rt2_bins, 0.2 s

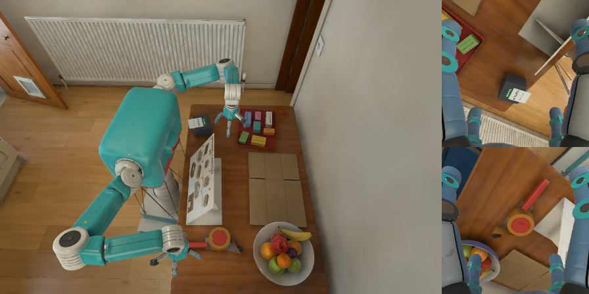R 303 -486 1088, 0 -1 -100, -1 100 -1, 126, tips 0 -73 123, 72 0 123, 0 72 123, -72 0 123. L 397 133 1145, 0 0 -100, 0 -100 0, 126, tips 0 73 123, 73 0 123, 0 -73 123, -73 0 123. Base. Camera 481 -663 2129, -9 55 -83, 98 18 1

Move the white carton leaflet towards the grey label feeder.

0 128 128 128 128 128 128 0 128 128 128 128 128 128 128 128 128 128 128 128 126 119 128 124 124 107 0 128 126 128 125 128 128 128 131 128 131 128 128 130 128 127
